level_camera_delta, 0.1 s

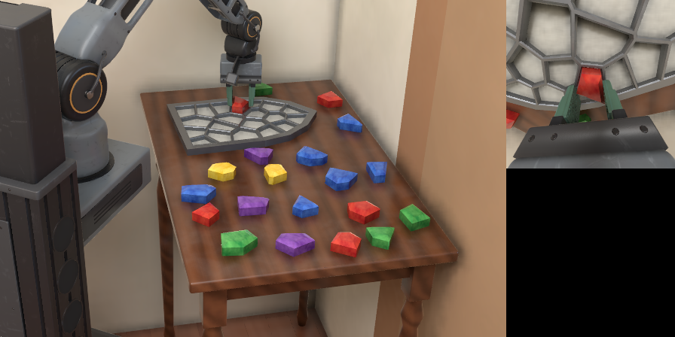R -6 864 1810, 1 100 0, -100 1 1, 39. Base. Camera 1680, 1 50 86, 100 -3 0

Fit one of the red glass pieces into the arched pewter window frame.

R500504500500500500492 B500500500
